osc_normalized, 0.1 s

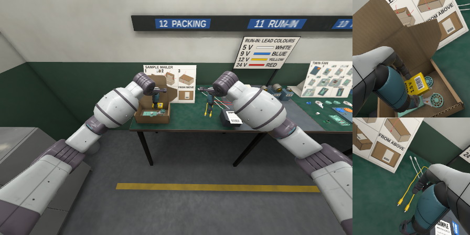R 784 -212 152, 0 0 -100, 99 -15 0, 52, tips 21 9 153, 21 108 155, 9 54 92. L 824 135 125, -1 0 -100, -100 1 1, 26, tips 22 -28 153, 22 -93 154, 9 -56 78. Base. Head 0 46. Camera 195 0 646, 70 0 -72, 0 -100 0

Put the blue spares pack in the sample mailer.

[0.018, -0.151, -0.016, -0.003, 0.008, -0.007, 0.12, 0.000, 0.000, 0.000, 0.000, 0.000, 0.000, 0.000, 0.000, 0.000, 0.000, 0.000, 0.000, 0.000, 0.000, 0.000, 0.83, 0.000, 0.000, 0.000, 0.000, 0.000, 0.000, 0.000, 0.000, 0.000, 0.000, 0.000, 0.000, 0.000, 0.000]
